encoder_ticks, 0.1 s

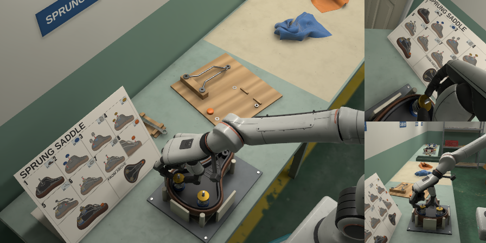R joints -24 -6 125 1 26 -16, 522 245 102, 3 2 -100, 88 48 4, 17, tips 25 39 154, 25 90 157, 9 64 89, -14 61 80, -31 59 72. Torso joints 371. Base. Camera 10 748 1256, 44 -45 -77, -72 -70 -1
1771,1975,3467,2056,2346,1861,17,25,39,154,25,90,157,9,64,89,-14,61,80,-31,59,72,371,0,0,2048

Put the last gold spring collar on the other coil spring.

1769,1978,3465,2052,2344,1867,2,25,45,153,26,85,155,9,64,89,-15,62,79,-30,59,73,371,0,0,2048
